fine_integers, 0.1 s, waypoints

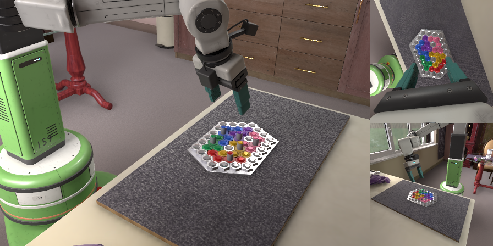R 769 -71 154, 8 39 -92, 97 -23 -1, 70. Base. Camera 1069 -722 524, -46 72 -52, 84 54 0
76862,-7141,15414,-22321,-17713,-4553,6985,0,0,0

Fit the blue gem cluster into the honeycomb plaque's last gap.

77043,-7498,15669,-22387,-17669,-4563,9400,-8,-19,1
